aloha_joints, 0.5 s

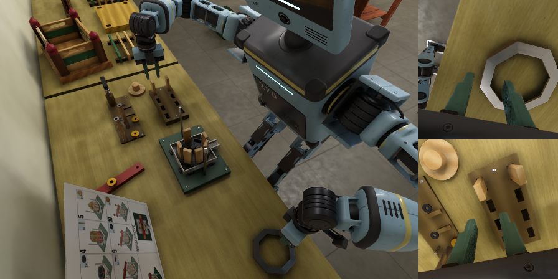R joints 132 77 -95 115 96 -96 -37, 428 -406 968, 0 0 -100, -97 26 0, 32. L joints 139 81 -119 130 -93 81 -35, 370 366 876, 0 0 -100, 99 11 0, 40. Torso joints 386. Base. Camera 687 383 1566, -36 -50 -79, -83 55 3
[2.435, 1.406, -2.078, 2.274, -1.622, 1.422, -0.608, 0.36, 2.304, 1.346, -1.651, 2.002, 1.684, -1.683, -0.650, 0.29, 0.386, 0.000, 0.000, 0.000]

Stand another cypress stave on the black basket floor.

[2.434, 1.406, -2.079, 2.274, -1.622, 1.422, -0.608, 0.36, 2.246, 1.408, -1.659, 1.965, 1.632, -1.640, -0.907, 0.29, 0.386, 0.000, 0.000, 0.000]
